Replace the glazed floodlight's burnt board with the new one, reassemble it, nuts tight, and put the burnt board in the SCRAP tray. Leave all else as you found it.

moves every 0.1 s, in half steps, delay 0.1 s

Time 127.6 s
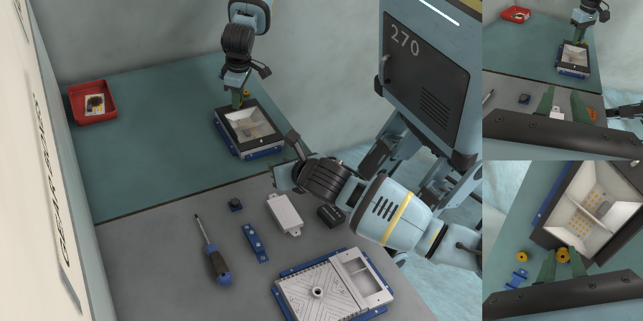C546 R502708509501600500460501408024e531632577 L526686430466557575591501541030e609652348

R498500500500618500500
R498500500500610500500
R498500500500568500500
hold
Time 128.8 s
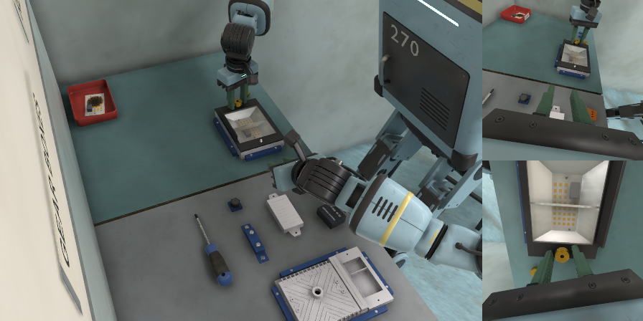C546 R502708509500600500432500427035e531632577 L526686430466557575591500541030e609652348

R500500500500382500500
R500500500500384500500e492486498
R502500500500384500500
R500500500500382500500
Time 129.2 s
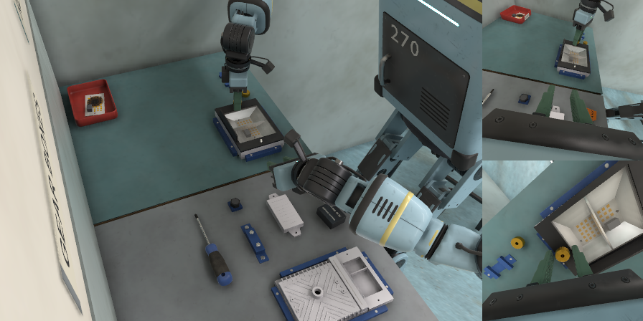C546 R502708509500600500514500401035e530630577 L526686430466557575591501541030e609651348

R500500500500382500500
R500500500500384500500
R500500500500384500500
R500500500500382500500e492488498
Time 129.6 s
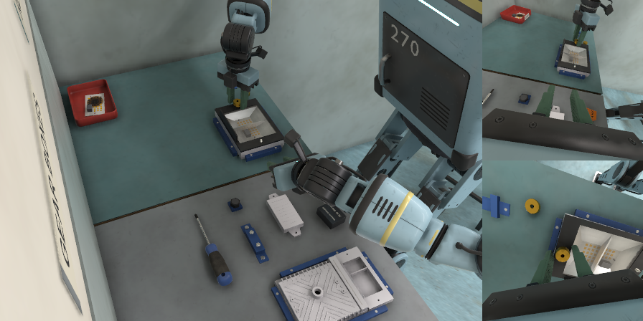C546 R502708508501600500586499449035e529629577 L526686430466557575591501541030e609651348

R500500500500382500500
R500500500500382502500
R500500500500384502500
R500500500500384500500
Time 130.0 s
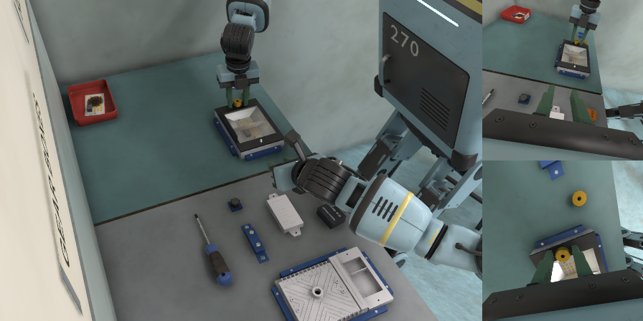C546 R502708509501600500593499536035e528627576 L526686430466557575591501541030e609652348

R500500500500382500500
R500500500500384500500
R500500500500382500500e492488496
R500500500500382500500
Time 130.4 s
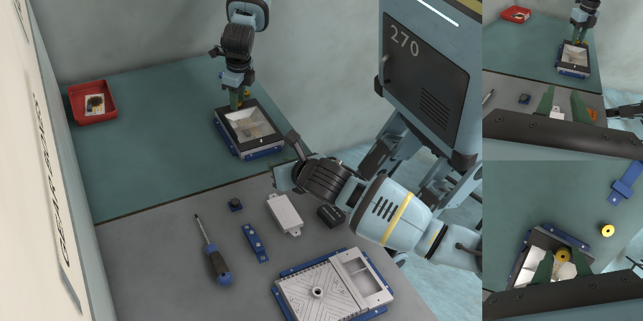C546 R502708509501600500531500595035e527626576 L526686430466557575591501541030e609652348

R498498500500382502500
R500500500500392500500
R500500500500434500500
R500500500500476500500
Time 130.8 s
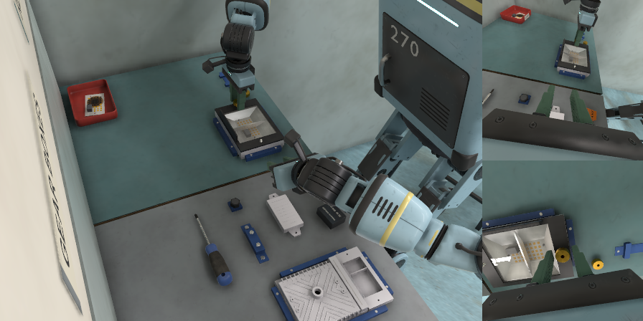C546 R502708509501600500447500585035e526624576 L526686430466557575591501541030e609652348

R500500500
hold
R500500500500506500465
R500500500500530500500
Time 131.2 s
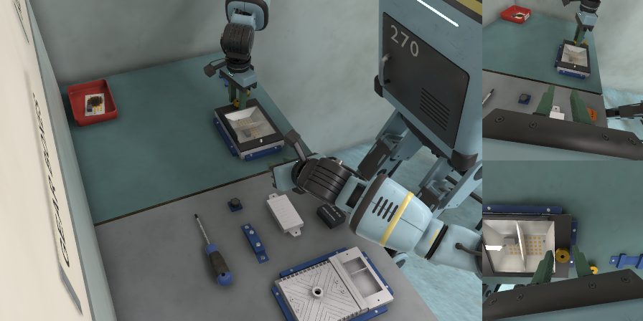C546 R502708509501600500438500578035e526624576 L526686430466557575591501541030e609652348

R500500500500560500500
R500500500500588500500
R500500500500608500500
R500500500500616500500e502502500
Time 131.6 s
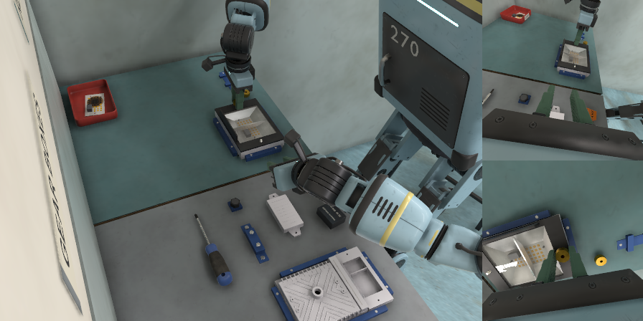C546 R502708509501600500476500597024e527625576 L526686430466557575591501541030e609652348

R500500500500618500500
R500500498500616500500
R500500498500618500500
R500500498500616500500
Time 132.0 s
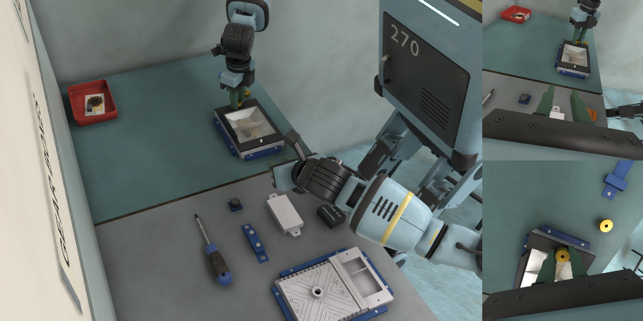C546 R502708509501600500560499580024e528626576 L526686430466557575591501541030e609651348

R500500498500616500500
R500500498500618500500e502502502
R500500498500616500500
R500500498500616500500
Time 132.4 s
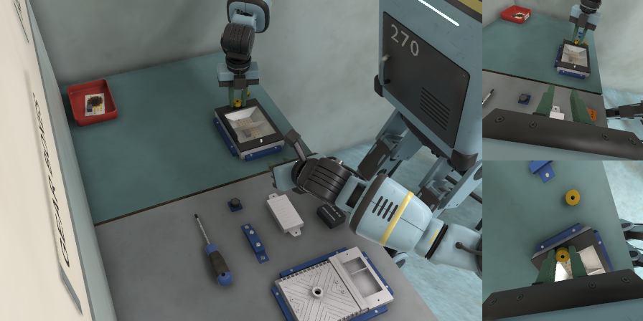C546 R502708509501600501600499503024e528627576 L526686430466557575591501541030e609651348

R500500498500618500500
R498500498500618500500
R498500498500620500500
R498500498500618500500e502504502
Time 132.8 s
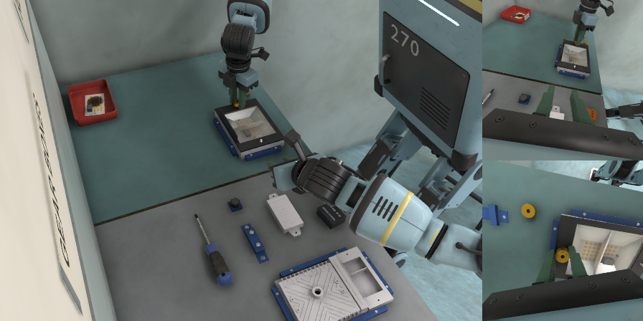C546 R502708509501600501565500424024e530630576 L526686430466557575591501541030e609651348

R498500498500618502500
R498500500500618502500
R498500500500618500500
R498500500500618500500
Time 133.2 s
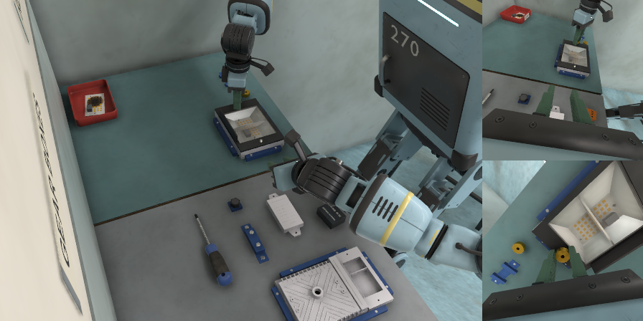C546 R502708509501600500481501402024e530631577 L526686430466557575591501541030e609652348

R500500500500616500500e504506500
R500500500500616500500
R500500500500610500500
R500500500500568500500
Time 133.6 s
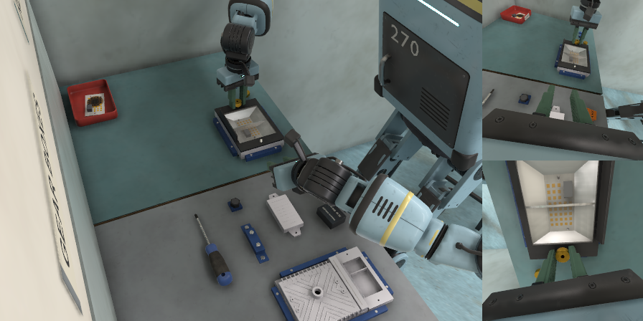C546 R502708508501600500411501454024e532633577 L525686430466557575591501541030e609651348

R500500500500524500500
hold
hold
R500500500500472500511
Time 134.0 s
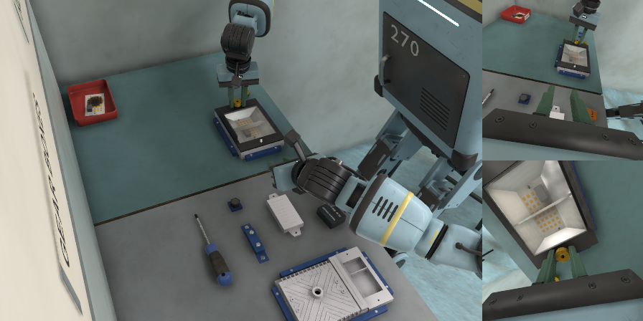C546 R502708508501600500402501482024e532634577 L526686430466557575591501541030e609652348

R500500500500440500500
R500500500500414500500
R500500500500396500500e492486500
R500500502500390500500
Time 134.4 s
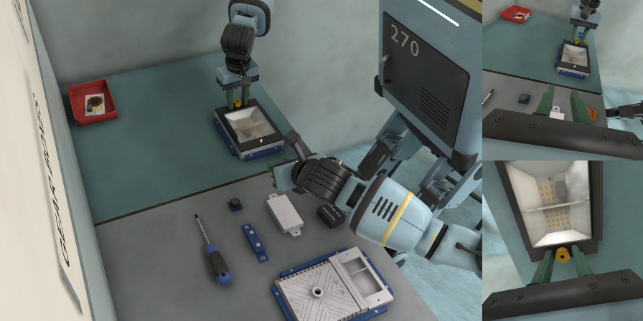C546 R502708508501600500417501445035e532634577 L526686430466557575591501541030e609652348

R500500500500388500500
R500500500500388500500
R500500500500388500500
R500500500500388500500
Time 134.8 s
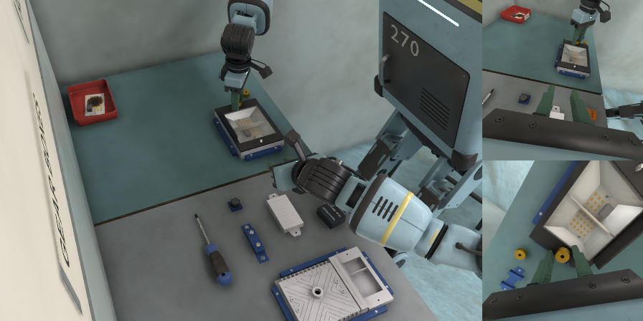C546 R502708509501600500486500401035e530631577 L526686430466557575591501541030e609652348

R500500500500388500500e492488498
R500500500500388500500
R500500500500388500500
R500500500500388500500
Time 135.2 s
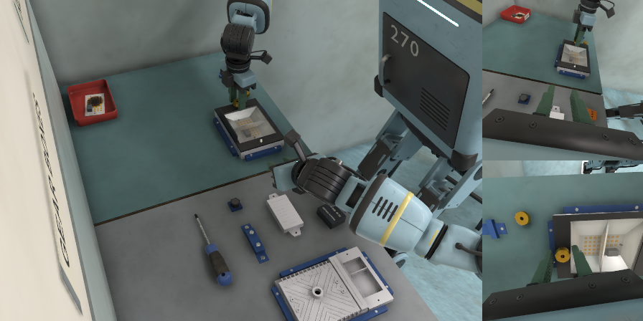C546 R502708509501600500566500425035e529629577 L526686430466557575591500541030e609652348

R500500500500388500500
R500500500500388500500
R500500500500388500500e494488498
R500500500500388500500
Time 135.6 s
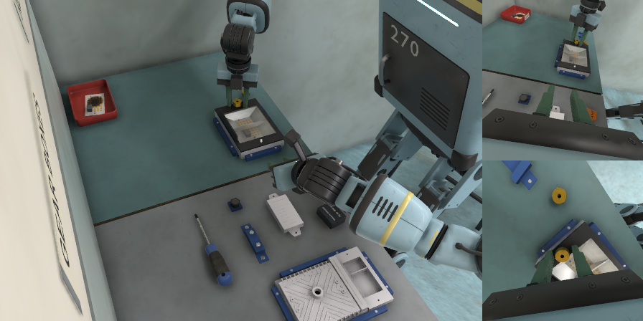C546 R502708508501600500600499500035e529628576 L526686430466557575591501541030e609652348

R498500500500388500500
R500500500500386500500
R500500500500388500500
R500500500500388500500
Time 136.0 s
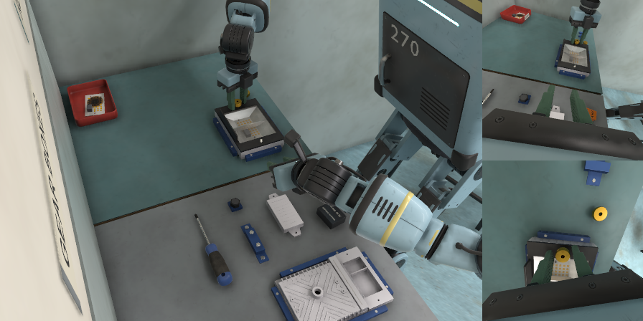C546 R502708509501600500565499576035e527626576 L526686430466557575591500541030e609652348

R500500500500388500500
R500500500500388500500e494488498
R500500500500388500500
R500498500500388500500
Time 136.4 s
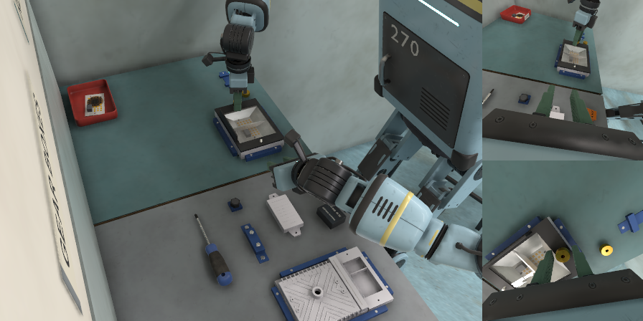C546 R502708509501600501485499599035e526625576 L526686430466557575591501541030e609651348

R502500500500396500500
R500500500498434500500
hold
R500500500500498500500
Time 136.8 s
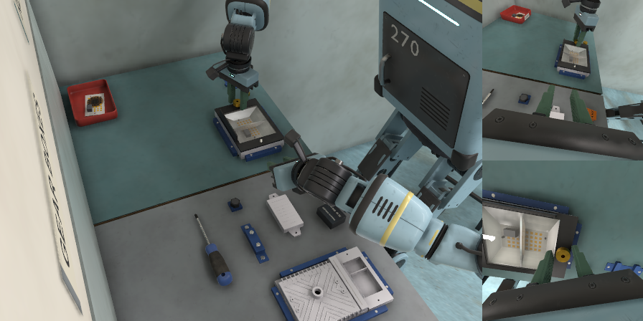C546 R502708509501600500424500566035e526623576 L526686430466557575591501541030e609651348

hold
R500500500500504500465
R500500500500528500500
R500500500500558500500
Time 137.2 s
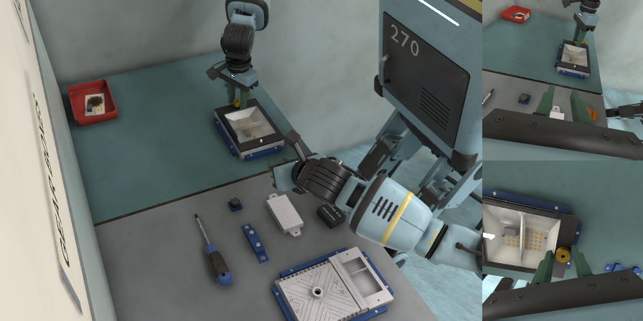C546 R502708509501600500426500568027e526623576 L526686430466557575591501541030e609651348

R500500500500586500500
R500500500500604500500
R500500500500610500500e500502500
R500500500500612500500
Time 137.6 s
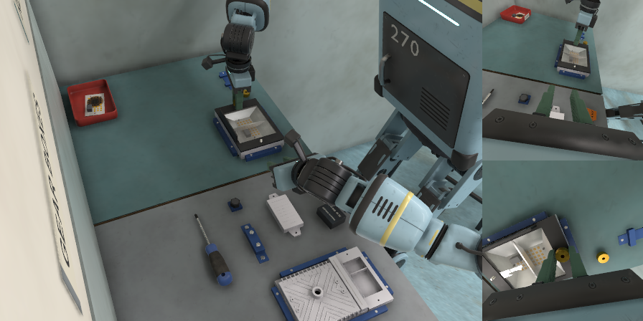C546 R502708509500600500486500599024e527625576 L526686430466557575591501541030e609651348

R500500500500612500500
R500500500500612500500
R500500500500612500500
R500500500500612500500
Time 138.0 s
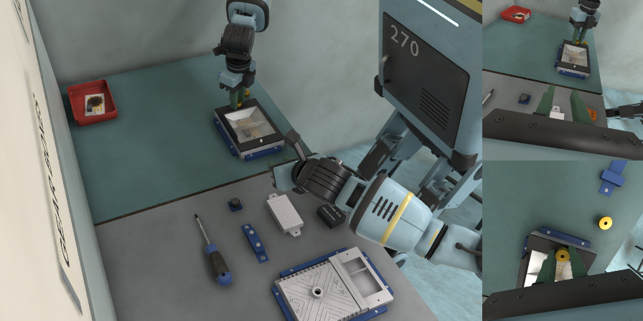C546 R502708509500600501565499576024e527626576 L526686430466557575591501541030e609652348

R500500500500612500500e502502500
R500500500500612500500
R500500500500612500500
R500500500500612500500
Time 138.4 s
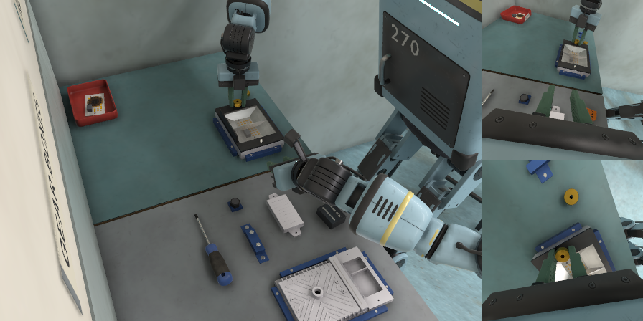C546 R502708509500600501600500501024e528627576 L525686430466557575591501541030e609651348

R500500500500612500500
R500500500500612500500
R500500500500614500500e502504502
R500500500500612500500
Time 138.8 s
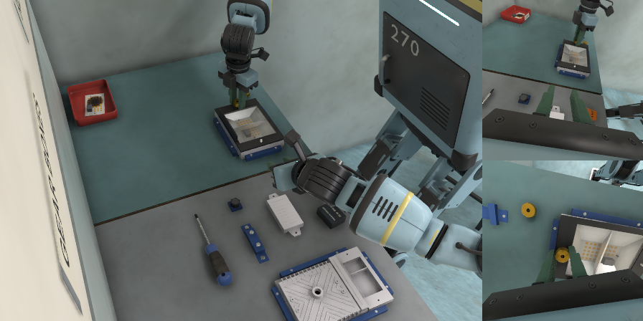C546 R502708509501600501566500425024e529630576 L526686430466557575591501541030e609651348

R500500500500612500500
R500500500500612500500
R500500500500612500500
R500500500500614500500e504504500
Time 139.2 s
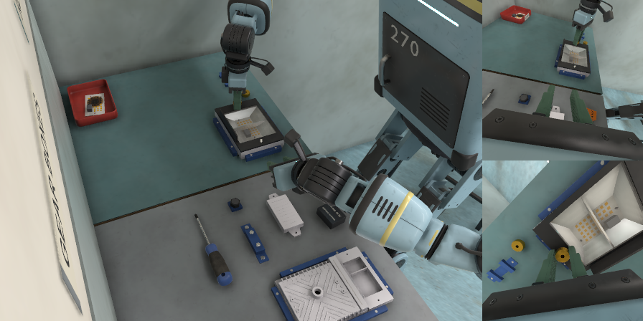C546 R502708509501600501486501401024e530631577 L526686430466557575591501541030e609652348

R500500500500612500500
R500500500500612500500
R500500500500612500500
R500500500500604500500
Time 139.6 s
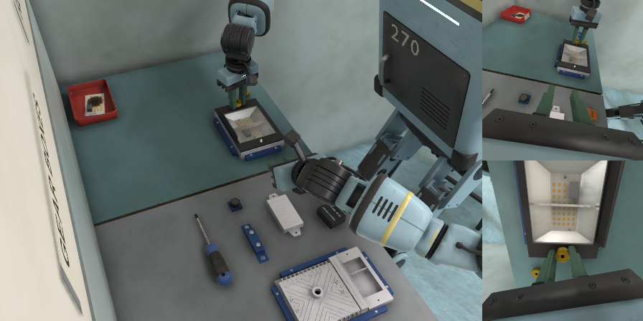C546 R502708509501600500416501446024e532633577 L526686430466557575591500541030e609651348

R500500500500566500500
hold
R500500500500504500500
hold
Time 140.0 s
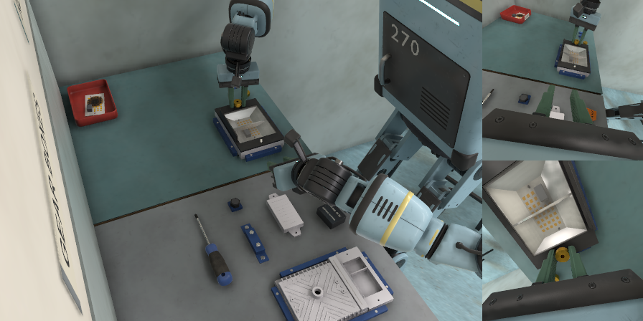C546 R502708508501600500402501482024e533635577 L526686430466557575591501541030e609651348

hold
R500500500500470500511
R500500500500438500500e492490500
R500500500500414500500
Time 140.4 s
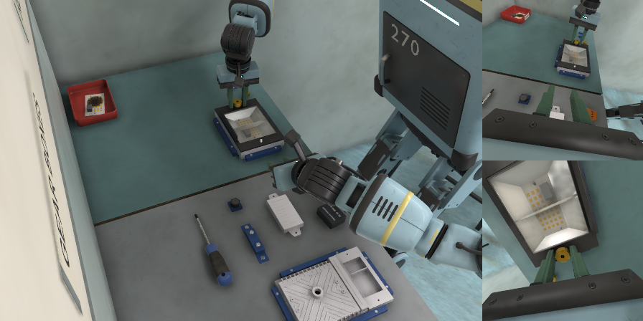C546 R502708508501600500405501467034e532634577 L526686430466557575591501541030e609651348

R500500500500396500500
R498498500500388502500
R500500500500386500500
R500500500500384500500
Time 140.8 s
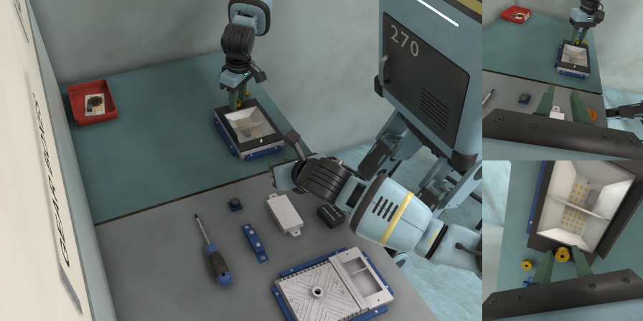C546 R502708508500600500456500410035e531632577 L526686430466557575591501541030e609652348

R500500500500386500500e492486498
R500500500500388500500
R498500500500388500500
R502502500500386500500
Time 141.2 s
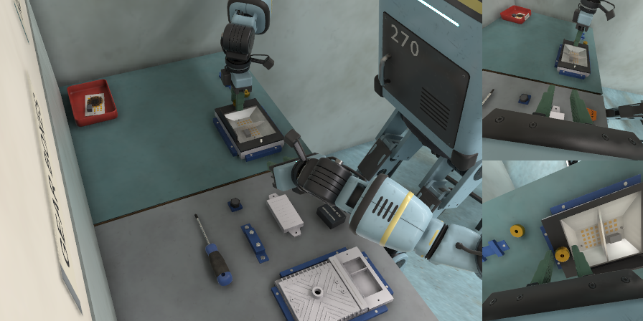C546 R502708508500600500541500409035e530630577 L526686430466557575591501541030e609651348

R500500500500386500500
R500498500500386500500
R500500500500386500500
R500500500500386500500e492488498
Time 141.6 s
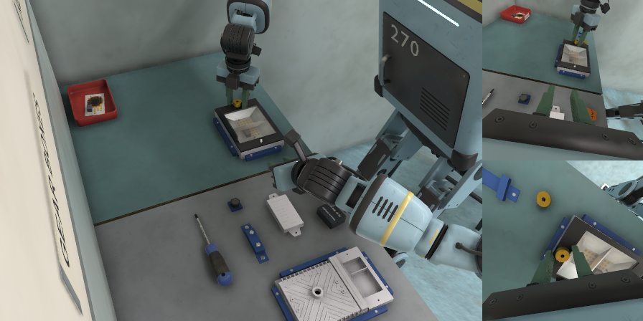C546 R502708508501600500596499472035e529629576 L526686430466557575591501541030e609652348

R500500500500386502500
R500500500500388502500
R500500500500386500500
R500500500500386500500
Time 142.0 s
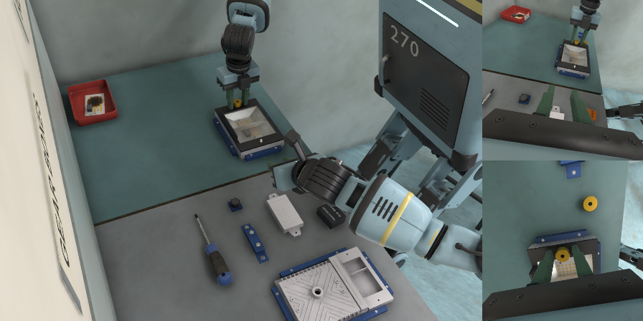C546 R502708508500600500584500555035e528627576 L526686430466557575591501541030e609652348

R500500500500386500500
R500500500500386500500e494488496
R500500500500386500500
R498498500500386500500
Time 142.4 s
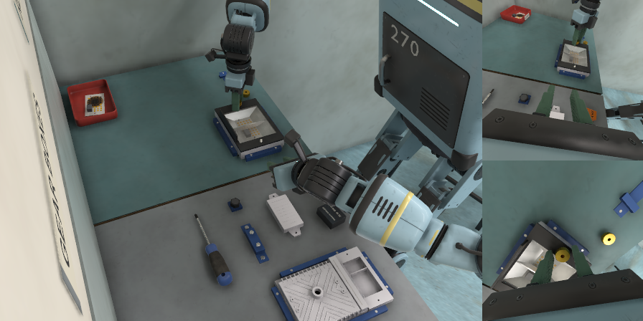C546 R502708509501600500512500599035e527625576 L525686430466557575591501541030e609652348

R502502500500386500500
R500500500500386502500
R500500500500394502500
R500500500500434500500
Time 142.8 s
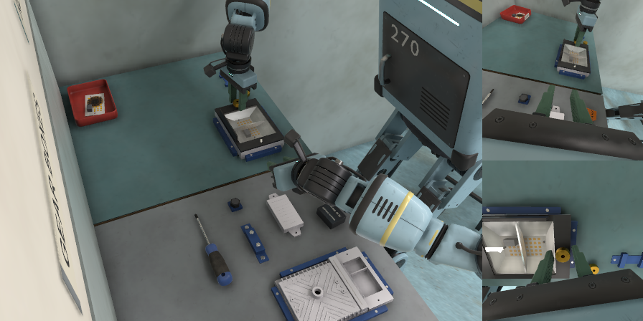C546 R502708509500600500433500574035e526624576 L526686430466557575591501541030e609651348

hold
hold
hold
R500500500500528500465
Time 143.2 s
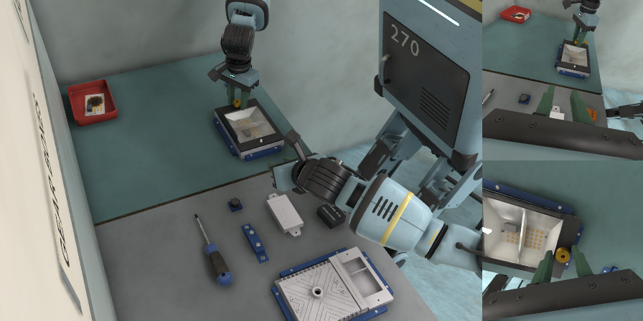C546 R502708509500600500419500559035e526624575 L526686430466557575591501541030e609651348

R500500500500558500500
R500500500500584500500e500500500
R500500500500600500500
R500500500500606500500
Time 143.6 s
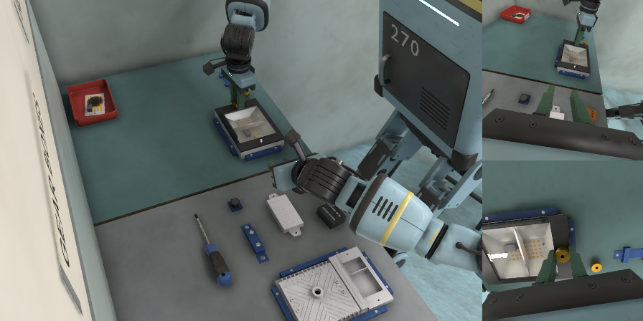C546 R502708509500600500457500590024e526624576 L526686430466557575591501541030e609651348

R500500500500610500500
R500500500500610500500
R500500500500608500500
R500500500500610500500e500502502
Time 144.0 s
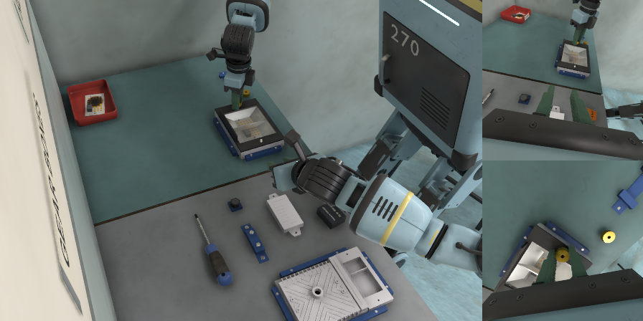C546 R502708509500600501537499593024e527626576 L526686430466557575591501541030e609651348

R500500500500610500500
R500500500500608500500
R500500500500610500500
R500500500500610500500
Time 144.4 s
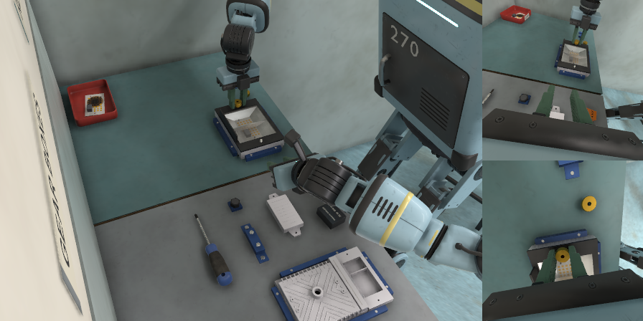C546 R502708509501600501594499535024e528627576 L525686430466557575591501541030e609652348

R500500500500610500500
R500500500500610500500
R500500500500610500500e502502500
R500500500500610500500
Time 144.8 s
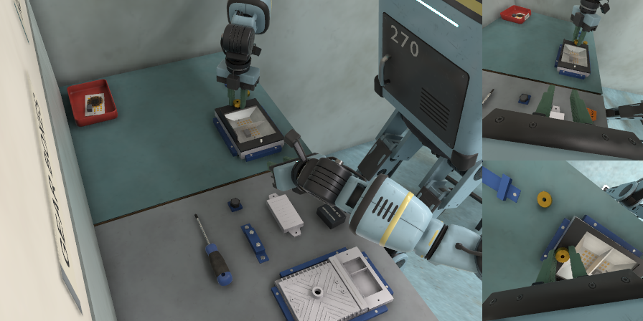C546 R502708509501600501588500453024e529629576 L526686430466557575591501541030e609652348

R500500500500610500500
R500500500500610500500
R500500500500608500500
R500500500500608500500
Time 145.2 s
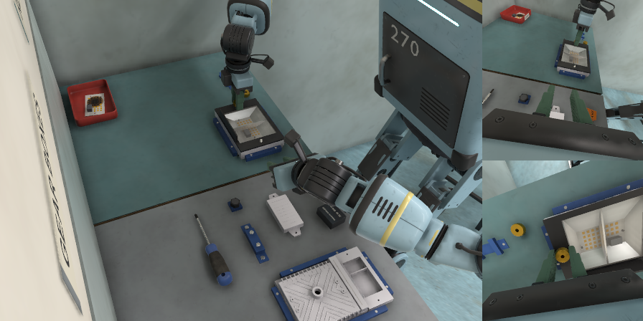C546 R502708509501600501525500403024e530630576 L526686430466557575591501541030e609652348

R500500500500610500500e502504500
R500500500500610500500
R500500500500606500500
R500500500500600500500
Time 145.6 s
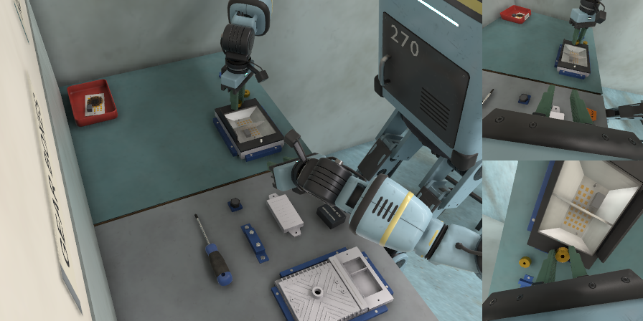C546 R502708509501600500446501416024e531632577 L526686430466557575591501541030e609652348

R500500500500592502500
R498500500500580502500
R500500500500566500500
R500500500500538500500
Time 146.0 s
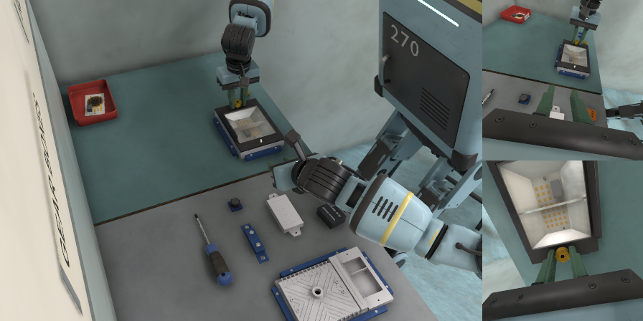C546 R502708509500600500406501465024e532634577 L526686430466557575591501541030e609652348

hold
R500500500500504500500
hold
R500500500500502500520
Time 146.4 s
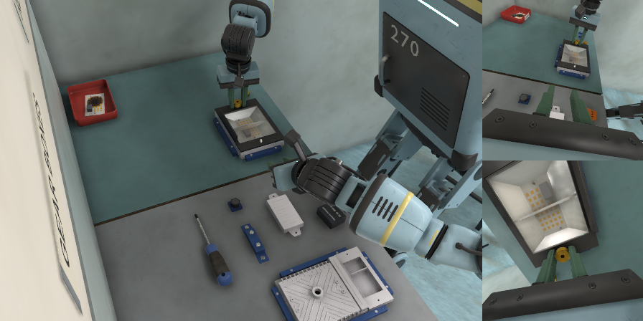C546 R502708509500600501403501475024e532635577 L526686430466557575591501541030e609652348

hold
hold
hold
R500500500500494500500
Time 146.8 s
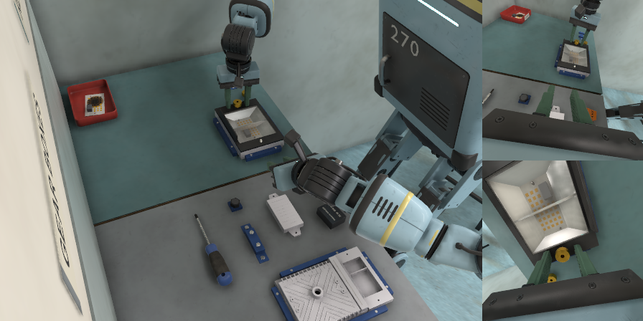C546 R502708509500600501403500475044e532635577 L526686430466557575591501541030e609652348

R500496500500456500500e494488500
R500492500500414500500
R500488500500396500500
R500488500500394500500
